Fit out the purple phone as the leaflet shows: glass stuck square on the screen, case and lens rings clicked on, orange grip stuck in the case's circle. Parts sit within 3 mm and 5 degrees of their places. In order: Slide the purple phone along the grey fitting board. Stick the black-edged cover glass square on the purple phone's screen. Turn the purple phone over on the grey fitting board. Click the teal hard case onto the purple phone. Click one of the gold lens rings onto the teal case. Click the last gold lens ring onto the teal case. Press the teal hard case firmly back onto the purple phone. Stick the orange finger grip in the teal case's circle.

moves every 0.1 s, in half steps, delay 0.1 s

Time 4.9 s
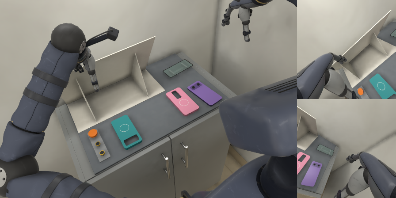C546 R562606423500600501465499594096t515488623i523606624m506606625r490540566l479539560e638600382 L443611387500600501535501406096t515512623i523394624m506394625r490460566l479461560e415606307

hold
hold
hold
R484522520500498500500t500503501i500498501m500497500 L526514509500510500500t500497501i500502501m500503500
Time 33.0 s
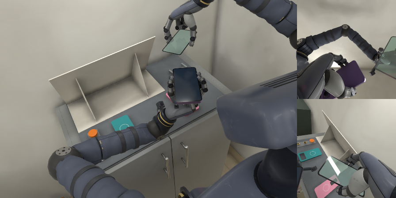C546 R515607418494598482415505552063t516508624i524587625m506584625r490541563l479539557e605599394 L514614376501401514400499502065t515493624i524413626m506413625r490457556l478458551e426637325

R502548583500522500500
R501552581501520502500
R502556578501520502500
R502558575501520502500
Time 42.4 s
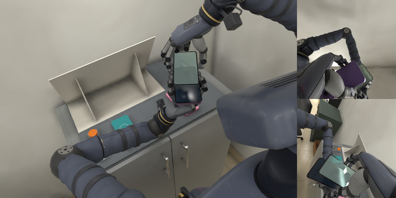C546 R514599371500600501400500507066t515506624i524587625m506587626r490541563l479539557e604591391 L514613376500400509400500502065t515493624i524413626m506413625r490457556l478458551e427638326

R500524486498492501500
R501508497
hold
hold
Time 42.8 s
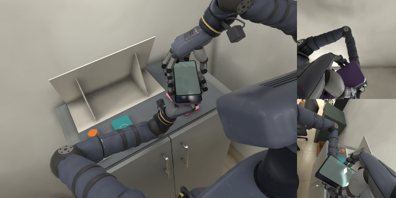C546 R514603368500600500400500502066t515506624i524587625m506587626r490541563l479539557e604594392 L514613376500400509400500502065t515493624i524413626m506413625r490457556l478458551e427638326

R499510503501500497500
R501518504502498496500
R499518503
R500512500
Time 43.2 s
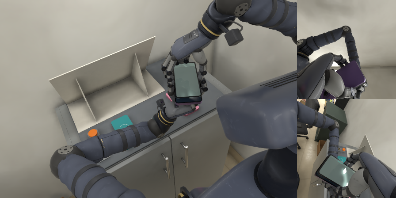C546 R514606368501600501400501502066t515506624i524587625m506587626r490541563l479539557e604594393 L514613376500400509400500502065t515493624i524413626m506413625r490457556l478458551e427638326

R501508497
hold
R500502500
hold
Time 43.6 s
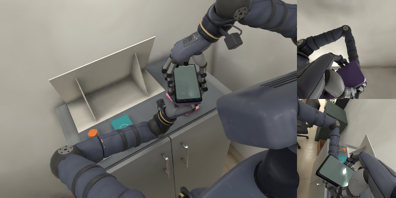C546 R514607368501600501400501502066t515506624i524587625m506587626r490541563l479539557e604595393 L514613376500400509400500502065t515493624i524413626m506413625r490457556l478458551e427638326

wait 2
Rt500501500i500499500m500499500
Rt500501500i500499500m500499500
Rt500498500i500502500m500502500
Rt500497500i500503500m500503500
Rt500496500i500505500m500505500
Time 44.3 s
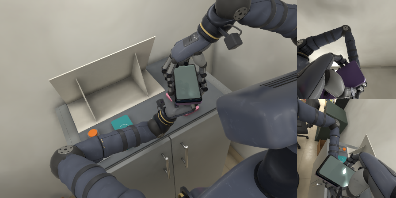C546 R514607368501600501400501502067t515505624i524587625m506587626r490541563l479539557e604596393 L514613376500400509400500502065t515493624i524413626m506413625r490457556l478458551e427638326

Rt500496500i500504500m500504500r500500501l500500501
Ri500503500m500503500r500500502
Rl500500502
R500496500r500500502
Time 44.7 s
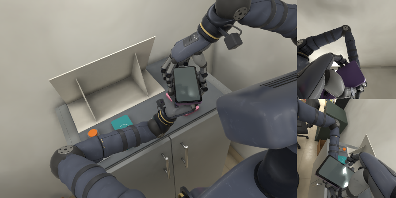C546 R514607368501600501400501502077t515501624i524593625m506593626r490540564l479539558e604596393 L514613376500400509400500502065t515493624i524413626m506413625r490457556l478458551e427638326

R500492500
R507486503 Lt504467495i498516499
R517480508
R535482520
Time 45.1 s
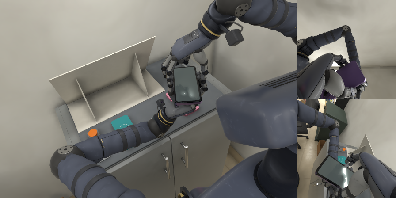C546 R515605369501600501400501502077t515501624i524593625m506593626r490540566l478539559e604595393 L514613376500400509400500502065t516493624i524413626m506413625r490457556l478458551e427638326

R553494532e549508494
R553506532
R536514522 Lt501466495
R516518509
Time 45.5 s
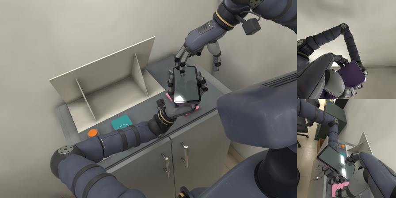C546 R525605375501600501400501502077t515501624i524593625m506593626r490540566l478539559e613597392 L515613376500400509400500502065t517493624i523413626m505413625r490457556l478458551e427638326

R502516503
R498512501
Lt500467494
hold
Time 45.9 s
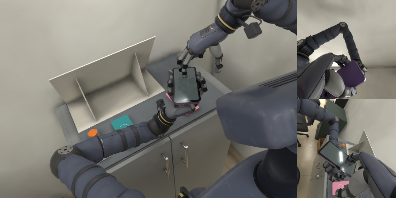C546 R526607376501600501400501502077t515501624i524593625m506593625r490540566l478539559e616600392 L514614376500400509400500502065t516493624i523413626m505413625r490457556l478458551e427638326

hold
hold
R503466493
R510434486 L498496501497500499500
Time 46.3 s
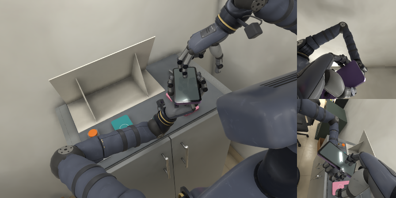C546 R526607376501600501400501502077t515501624i524593625m506593625r490540566l478539559e616600392 L514614376500400509400500502065t515493624i523413626m505413625r490457556l478458551e427638326

R522428468 L492492513487500494500
R534442453 L486486526475500488500
R544464444 L481484539465500480500
R548484439498500501500e537484483 L476484547458500477500e496506493
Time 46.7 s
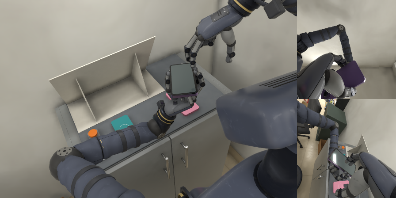C546 R532593368501600501400501502077t515501624i524593625m506593626r490540566l478539559e615592390 L512611381493403522400507501065t515493624i523413626m505413625r490457556l478458551e427638326

R544498447 L476490550455500475500t500467495i500516499m501516498e496502493
R534506458 L474492548455500475500
R518504476 L474498548453500476500
L475502545453500476500
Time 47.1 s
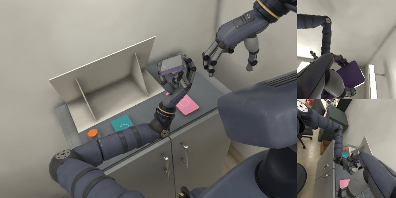C546 R540593358500600501400500502077t515501624i524593625m506593626r490540566l478539559e623590386 L506610393476418553403525496065t514493624i524413626m507413625r490457556l478458551e426640324

R497500499 L476508543455500475500
L478512539455498475500e500498500
L481516537456498477500e496490501
R502500499 L483518533456500477500e498490501
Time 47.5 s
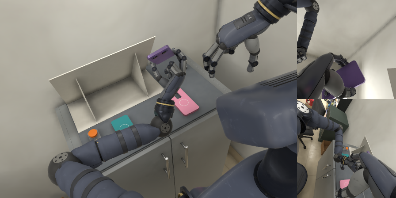C546 R540593358501600500400501502077t515501624i524593625m506593626r490540566l478539559e623590386 L500613403463447576410540483065t514493624i525413626m507413625r490457556l478458551e425641323

L484522530455500475500t503467494i498516499m499517497e499488503
L486526526453500476500e497484502
L488528522454500478500e498480504
L491530518455498475500e500480507
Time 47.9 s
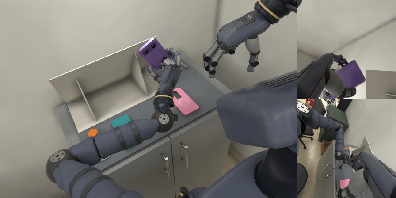C546 R540593358501600500400501502077t515501624i524593625m506593626r490540566l478539559e623590386 L496620410456484588418547468065t515493624i524413626m507413625r490457556l478458551e425638324

L493532514455498475500e500478507
L496532508456500477500e499472506
L498532504454500478500
L500532500453498476500
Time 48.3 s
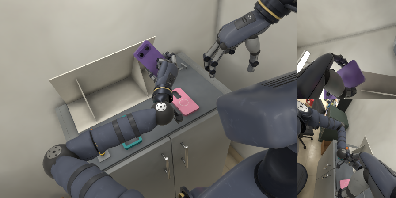C546 R540593358501600500400501502077t515501624i524593625m506593626r490540566l478539559e623590386 L495629413456522587427547451065t516493624i524413626m506413625r490457556l478458551e425633325

L503532493453498476500
L505532489455500475500
L508528487455500475500e501472504
L509526482454500478500e501470504
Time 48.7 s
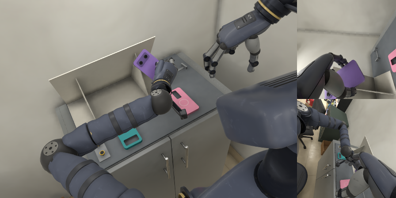C546 R540593358501600500400501502077t515501624i524593625m506593626r490540566l478539559e623590386 L496638411463558572436540435065t516493624i524413626m506413625r490457556l478458551e425628326

L513524477454500478500e504474507
L514522474455498475500e503480505
L516518470455498475500
L517514467454500478500
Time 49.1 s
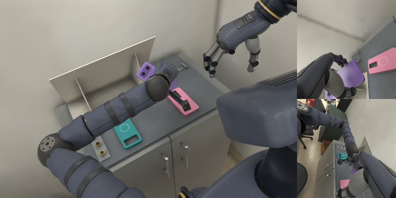C546 R540593358501600500400501502077t515501624i524593625m506593626r490540566l478539559e623590386 L499645405476585547442526423065t516493624i524413626m506413625r490457556l478458551e425623327

L519510463454500478500
L521506462456500477500
L521500462457500478500
L517500464461498481500
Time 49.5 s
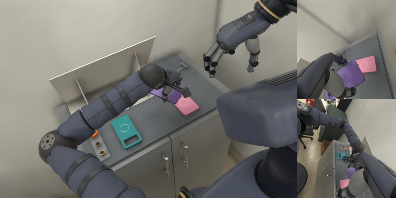C546 R540593358501600500400501502077t515501624i524593625m506593626r490540566l478539559e623590386 L504647396492599515445508417065t515493624i524413626m506413625r490457556l478458551e427621328

L503516479477484487500
L485536496492470496500
L474548505500462500500
L473550506502460499500
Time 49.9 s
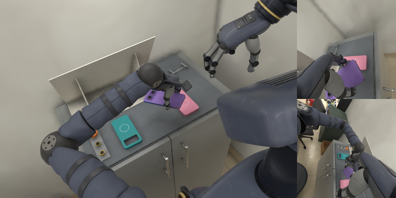C546 R540593358501600500400501502077t515501624i524593625m506593626r490540566l478539559e623590386 L503653392500600500459500409065t515493624i524413626m506413625r490457556l478458551e427623329

L473550506501460502500e492516491
L473548506501460502500e498514497
L479542504501466502500e499518498
L481538503501472502500e503518501
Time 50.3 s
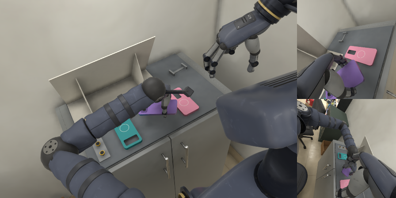C546 R540593358501600500400501502077t515501624i524593625m506593626r490540566l478539559e623590386 L497664394500600500488501401065t515493624i524413626m506413625r490457556l478458551e426627327

L489540502500484500500e502518499
L497546499
L500540500
L500532500501500502500
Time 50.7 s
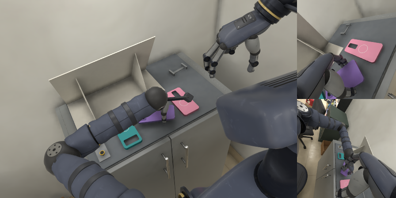C546 R540593358501600500400501502077t515501624i524593625m506593626r490540566l478539559e623590386 L495673394500600500498500400065t515493624i524413626m506413625r490457556l478458551e426631326

L500520500
L502514499
L502510499
L500508500t500475497i499512499m499513498
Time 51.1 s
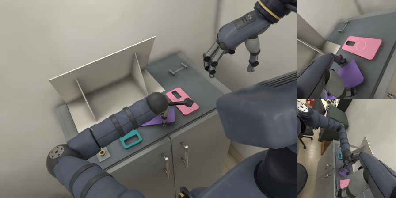C546 R540593358501600500400501502077t515501624i524593625m506593626r490540566l478539559e623590386 L496678394500600501498501400065t515493624i524413626m506413625r490457556l478458551e426635326

Lt500491500i500504500m500504500
Lt500501500i500499500m500499500
Lt500502500i500498500m500498500
Lt500502500i500497500m500496500
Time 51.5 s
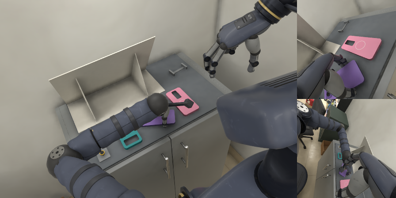C546 R540593357501600500400501502077t515501624i524593625m506593626r490540566l478539559e623590386 L495679394500600501498501400069t515495624i524412625m506412626r490457556l478458551e426635326

Lt500503500i500496500m500496500
Lt500509500i500493500m500491500r500502503l501502503
Lt500506500i500496500m500494500r500503504l501503504
Lt500502500i500499500m500499500r500502506l500501504
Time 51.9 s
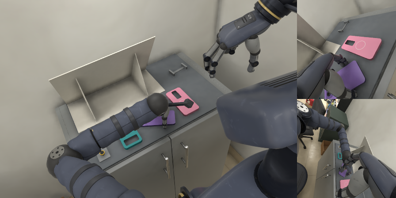C546 R540593358501600500400501502077t515501624i524593625m506593626r490540566l478539559e623590386 L495679394500600501498501400082t515502624i524405626m506405626r490458558l478459552e426635326

Ll500501502
Lt500498500l500500502
Lr500500502
Lr500500502l500500502
Lr500500502
Lr500500502l501500502
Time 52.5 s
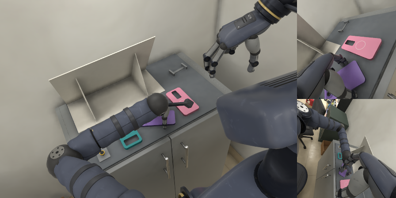C546 R540593358501600500400501502077t515501624i524593625m506593626r490540566l478539559e623590386 L495679394500600501498501400080t515501624i524406626m506405626r490460564l478460557e426635326

L500498500r500500502
L500486500
L500470500l500500501
L501458497
L498452497500496500500t500503500i500497500m500497500
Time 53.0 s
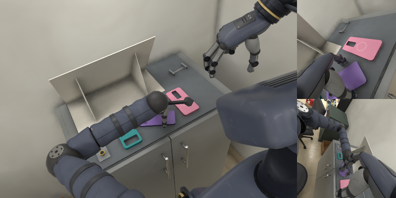C546 R540593358501600500400501502077t515501624i524593625m506593626r490540566l478539559e623590386 L495676394500600501498501400080t515501624i524406626m506405626r490460566l479460559e426634326

L484468494500474500500e502478506
L467488491500450500500e506486508
L460496486500438500500e506496508
L458496487500436500500e511498512
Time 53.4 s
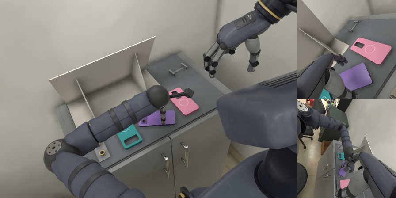C546 R540593357501600500400501502077t515501624i524593625m506593626r490540566l478539559e623590386 L492669393500600501518501402086t515504624i524403626m506403626r490460566l479460559e426630327

L458496487500436500500e511502512
L460498486498436501500e510484515
L460498486498436501500e507460514
L460496486498436501500e507444514
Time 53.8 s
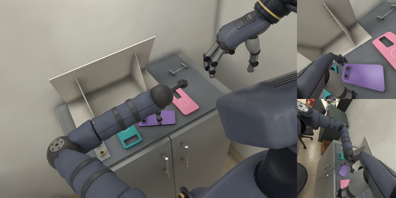C546 R540593357501600500400501502077t515501624i524593625m506593626r490540566l478539559e623590386 L483668390500600501562501421086t515504624i524403626m506403626r490460566l479460559e428628330

Re501502502 L460496486500436500500e511440512
L460496486500438500500e510438508
L458496487498438501500e513444508
L458498487498436501500e514446507
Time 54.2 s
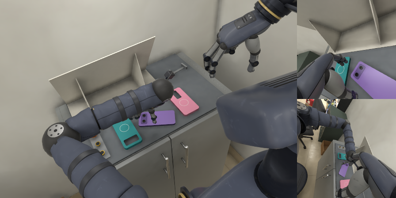C546 R540593358501600500400501502077t515501624i524593625m506593626r490540566l478539559e623590386 L474667387500600501591501459086t515504624i524403626m506403626r490460566l479460559e430616332

L460498486500436500500e515446504
L460496486500438500500e516446502
L460496486500438500500e516446499
L461496488500438500500e516450499
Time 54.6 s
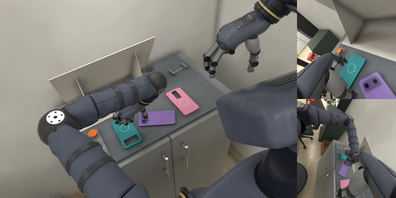C546 R540593358501600500400501502077t515501624i524593625m506593626r490540566l478539559e623590386 L464667383499600500600501507086t515504624i524403626m506403626r490460566l479460559e432604332

L467496491498448501500e514462500
L476496492498462501500e512472499
L488498496500480500500e506486498
hold
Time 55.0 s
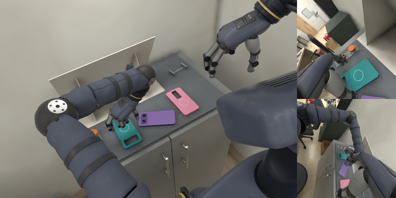C546 R540593358501600500400501502077t515501624i524593625m506593626r490540566l478539559e623590386 L457666381499600500589501545086t515504624i524403626m506403626r490460566l479460559e436595332

L499500498
hold
L498502501
L494510509e508494504
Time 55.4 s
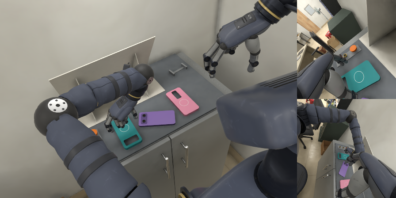C546 R540593357501600500400501502077t515501624i524593625m506593626r490540566l478539559e623590386 L457666381499600500588501547086t515504624i524403626m506403626r490460566l479460559e436595332

L491520516499502498500e514492510
L491530516e511504512
L495540511e506516513
L498538504
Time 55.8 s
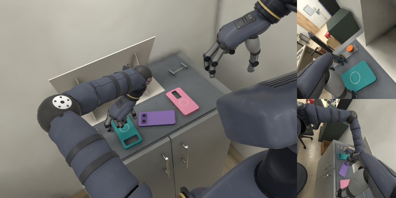C546 R540593357501600500400501502077t515501624i524593625m506593626r490540566l478539559e623590386 L455670384500600499589501546086t515504624i524403626m506403626r490460566l479460559e437594334

L498530501
L500524500
L500516500
L500508500
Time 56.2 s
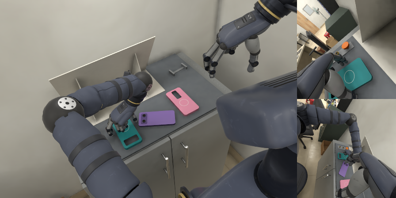C546 R540593358501600500400501502077t515501624i524593625m506593626r490540566l478539559e623590386 L455678384500600499589501546086t515504624i524403626m506403626r490460566l479460559e438598336

hold
hold
Lt500491500i500508500m500508500
Lt500497501i500501500m500501500
Lt500492501i499503500m500503500r500500499l500500499
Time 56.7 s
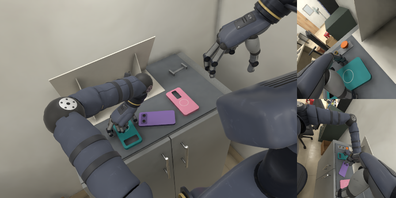C546 R540593358501600500400501502077t515501624i524593625m506593626r490540566l478539559e623590386 L455679384500600499589501546083t515502624i524405626m506404626r490460566l479460559e438599336

Lt500486500i499506500m500506499r500500497l500500497
Lt501481499i499510500m500510499l501500497
Lr500500497
Lt501483499i500510501m500509500r500500497l501499498
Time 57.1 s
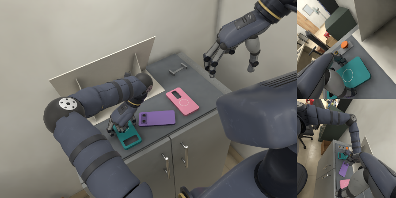C546 R540593358501600500400501502077t515501624i524593625m506593626r490540566l478539559e623590386 L455679384500600499589501546070t515494625i523408625m506408625r490460563l479460557e438599336

Li500510500m500509499l500500498
Lr500500497l500500498
Lr500500497l500500498
hold
L500494500m500508500r500499497l500499498
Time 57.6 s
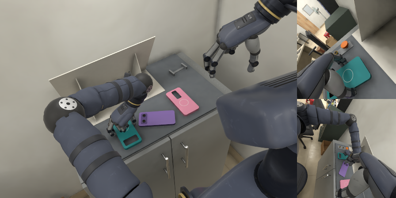C546 R540593358501600500400501502077t515501624i524593625m506593626r490540566l478539559e623590386 L455679384500600499589501546070t515494625i524409625m507409625r490460559l479460553e438599336

L500482500
L499468498
L501456497r499499499l500499499
L507456500500512500500
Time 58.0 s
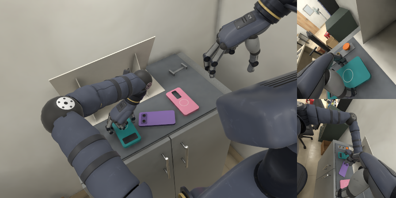C546 R540593358501600500400501502077t515501624i524593625m506593626r490540566l478539559e623590386 L454674384500600500589501546070t515494625i524409625m507409625r490459557l478459552e438597335

L518470505500534500500
L524484508500548500500t501482499r500498499e504476492
L529492507500550500500
L532494508500550500500
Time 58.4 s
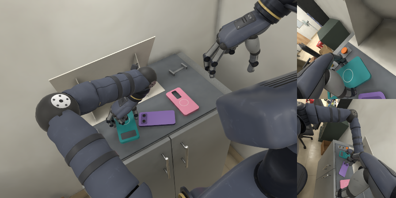C546 R540593358501600500400501502077t515501624i524593625m506593626r490540566l478539559e623590386 L459668385500600500598500521070t515494625i524409625m507409625r490457556l478458551e438592333

L534496508500550500500
L532496508500552500500
L532496508500552500500
L532498508500550500500e496490491
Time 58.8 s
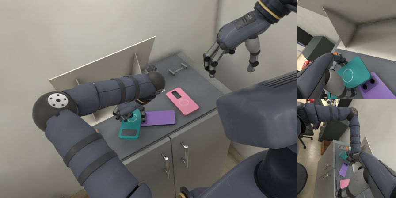C546 R540593358501600500400501502077t515501624i524593625m506593626r490540566l478539559e623590386 L466667387499600499598501482070t515494625i524409625m507409625r490457556l478458551e437590331

L532500508502550499500e495490489
L532498508502550499500e488494486
L532498508500550500500e487498487
L533500507500550500500e488500489
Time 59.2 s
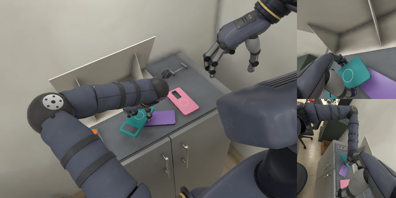C546 R540593358501600500400501502077t515501624i524593625m506593626r490540566l478539559e623590386 L473667389499600500584501446070t515494625i524409625m507409625r490457556l478458551e436588329

L532500508500550500500e487500487
L532500508501552497500e486502486
L532500508501552497500
L532500508500550500500
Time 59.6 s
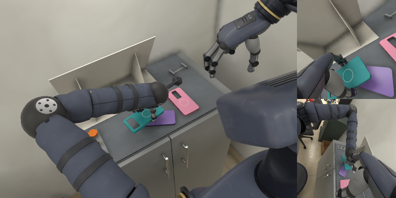C546 R540593358501600500400501502077t515501624i524593625m506593626r490540566l478539559e623590386 L480667391500600500557500418070t515494625i524409625m507409625r490457556l478458551e434588327

L532500508500550500500
L532500508502550499500e487506487
L532500508502550499500e487504487
L529500507500546500500e490506492
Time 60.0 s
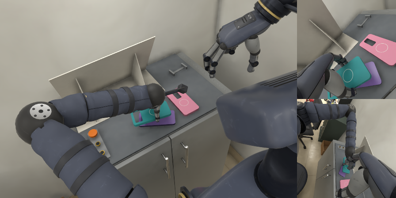C546 R540593358501600500400501502077t515501624i524593625m506593626r490540566l478539559e623590386 L487667393499600501521501402070t515494625i524409625m507409625r490457556l478458551e431590324

L521500506499536498500e491506494
L512500504501522497500e495504496
L506500501502510499500
hold
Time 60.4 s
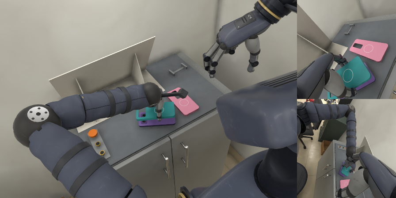C546 R540593358501600500400501502077t515501624i524593625m506593626r490540566l478539559e623590386 L491667394500600501498501400070t515494625i524409625m507409625r490457556l478458551e430591323

hold
L502526499501498504500
L503548498502498506500
L503544498501500504500
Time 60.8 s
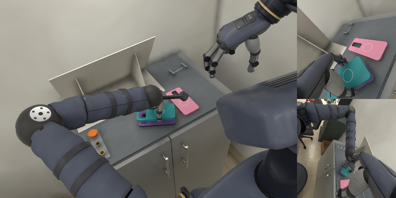C546 R540593357501600501400501502077t515501624i524593625m506593626r490540566l478539559e623590386 L491671394498600501498501400070t515494625i524409625m507409625r490457556l478458551e430592324

L502526499
L502516499501500502500
L502514499
L500512500
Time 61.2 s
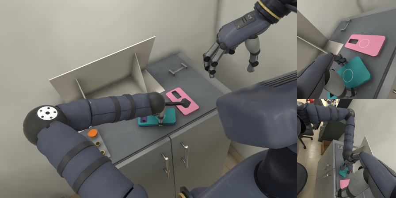C546 R540593357501600500400501502077t515501624i524593625m506593626r490540566l478539559e623590386 L492677394496600502498502400070t515494625i524409625m507409625r490457556l478458551e430596327

L500510500
L500506500
L499504498t501487500i499507501m499507500
Lt500496500i500502500m500502500
